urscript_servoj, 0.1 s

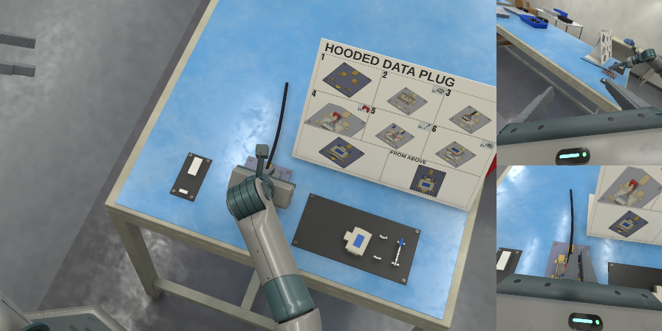R joints 54 42 -58 113 -140 75 43, 699 -182 790, 61 19 -77, 30 -95 0, 6. L joints 3 45 29 122 -86 76 -1, 532 378 937, 64 -67 -38, -53 -74 43, 128. Torso joints 588. Base. Camera 140 -539 2102, 36 28 -89, 62 -78 1
servoj([0.9359, 0.7301, -1.0162, 1.9734, -2.4387, 1.3092, 0.7531]) # right
rq_move(243) # right
servoj([0.0448, 0.7814, 0.5130, 2.1327, -1.4980, 1.3279, -0.0138]) # left
rq_move(0) # left
set_torso([0.588])
set_base([0.000, 0.000, 0.0000])

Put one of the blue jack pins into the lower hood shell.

servoj([0.9296, 0.7305, -1.0179, 1.9710, -2.4444, 1.3017, 0.7523]) # right
rq_move(255) # right
set_base([0.000, 0.000, 0.0006])
